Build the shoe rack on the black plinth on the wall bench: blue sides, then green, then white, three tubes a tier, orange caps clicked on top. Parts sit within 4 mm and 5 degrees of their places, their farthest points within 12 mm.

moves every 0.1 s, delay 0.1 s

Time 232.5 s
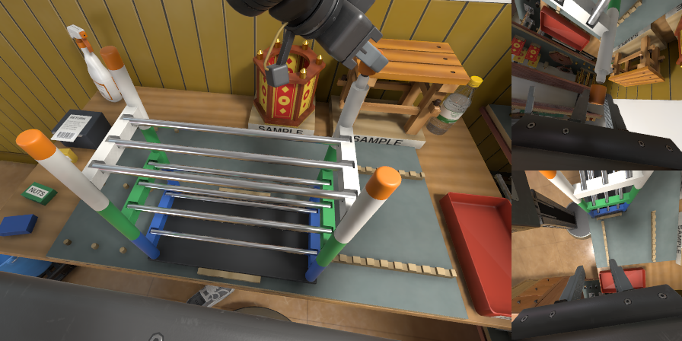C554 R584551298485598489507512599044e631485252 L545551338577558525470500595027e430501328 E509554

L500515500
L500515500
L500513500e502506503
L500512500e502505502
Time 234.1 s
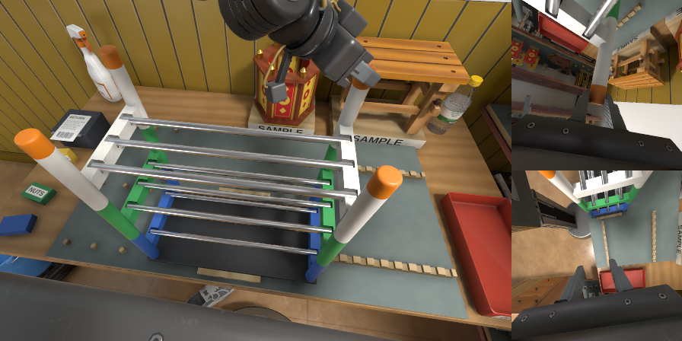C554 R584551298485598489507512599044e631485252 L545556338577558525470499595027e431504330 E509554

hold
L500501499
L499503499499500500518
L499503499
hold
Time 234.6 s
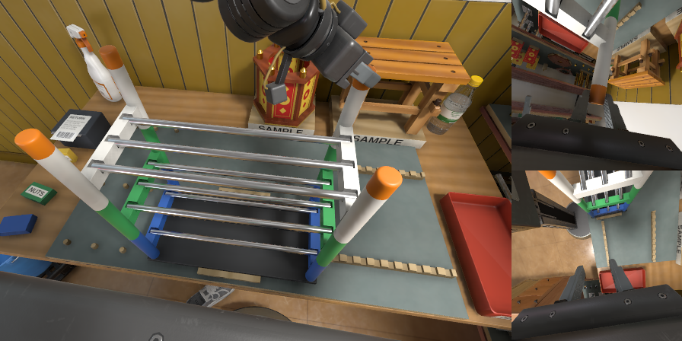C554 R584551298485598489507512599044e631485252 L545557338577558525470499595031e431504330 E509554

hold
hold
hold
L500499500
L499491500
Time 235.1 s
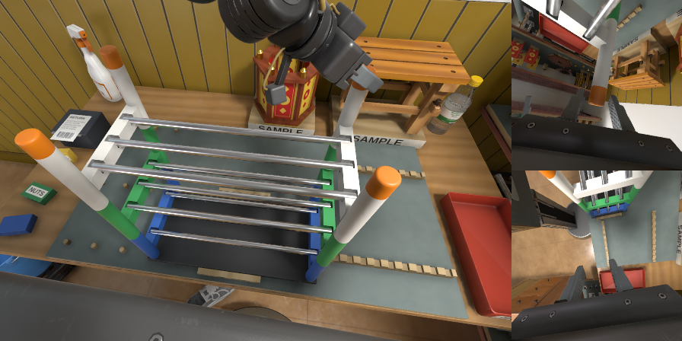C554 R584551298485598489507512599044e631485252 L545557338577559525470500595045e431505330 E509554

L497481500
L489469502e485481488
L478462504
L463465507
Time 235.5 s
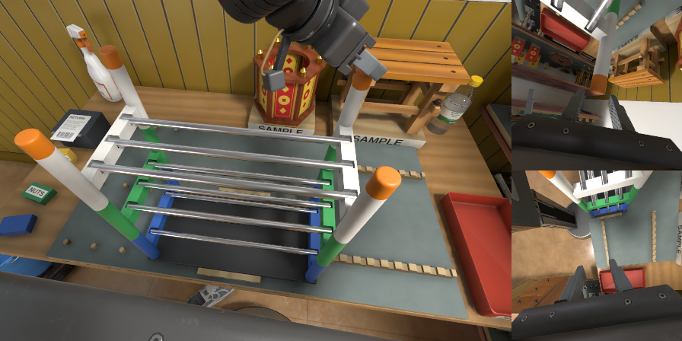C554 R584551298485598489507512599044e631485251 L543550338577559524470500595045e428500328 E509554

L452474510
L447483512e448503486
L450489512e452506486
L461494509e463506488
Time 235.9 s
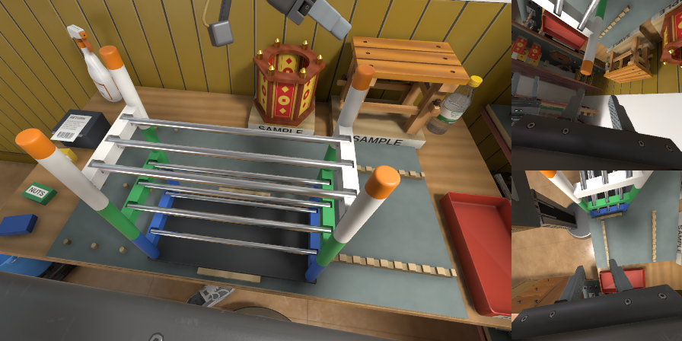C554 R584551298485598489507512599044e631485252 L525538342577558525469500595045e409498322 E509554

L475496505
L489497502
hold
hold
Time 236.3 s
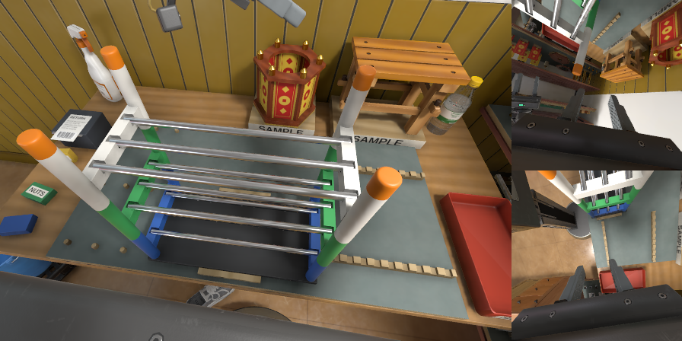C554 R584551298485598489507512599044e631485252 L513536344577558525470500595045e398500318 E509554

hold
hold
hold
hold
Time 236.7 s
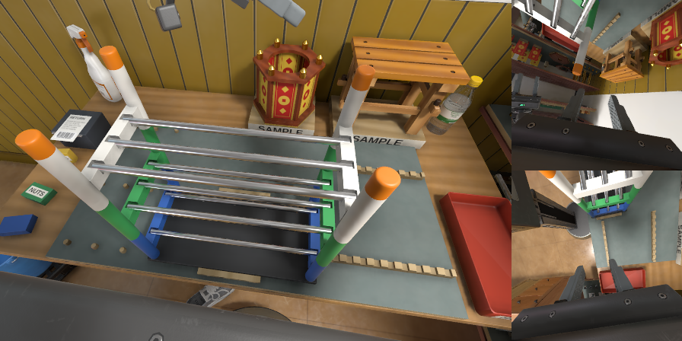C554 R584551298485598489507512599044e631485252 L513536344577559525470500595045e397500318 E509554

hold
hold
hold
hold
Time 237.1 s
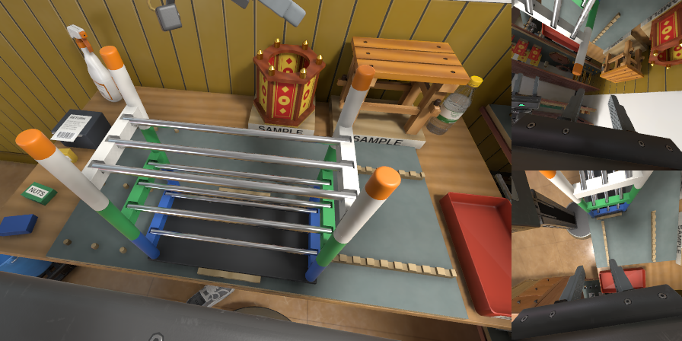C554 R584551298485598489507512599044e631485252 L513536344577559525470500595045e397500318 E509554

hold
hold
hold
hold
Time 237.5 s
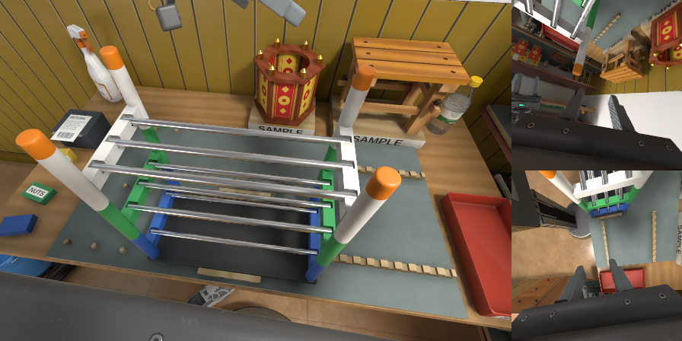C554 R584551298485598489507512599044e631485252 L513536344577559525470500595045e398500318 E509554

hold
hold
hold
hold
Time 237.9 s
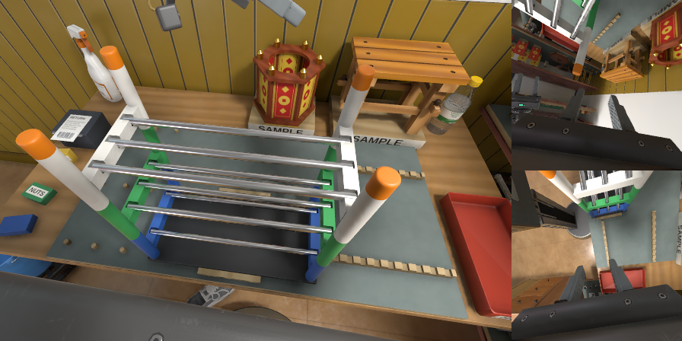C554 R584551298485598489507512599044e631485252 L513536344577559525470500595045e397500318 E509554

done
